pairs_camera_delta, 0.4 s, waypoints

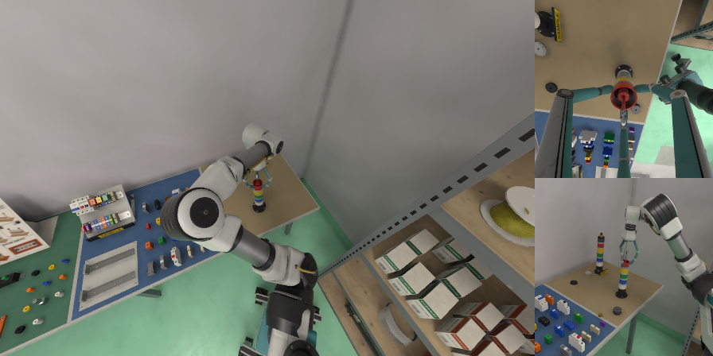R -47 28 867, -1 60 80, 7 80 -60, 45, tips 0 -29 199, 25 14 199, -25 15 199. Base. Head -74 53. Camera 947, 0 -60 -80

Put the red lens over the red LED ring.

position x=+0 y=+2 z=+2 rotation rx=+0.2 ry=+0.4 rz=-0.3 grip=+1 thumb thumb_x=+0 thumb_y=-1 thumb_z=+0 index index_x=+1 index_y=+1 index_z=+0 middle middle_x=-1 middle_y=+1 middle_z=+0 | base forward=+0 left=+0 turn_left=+0.0
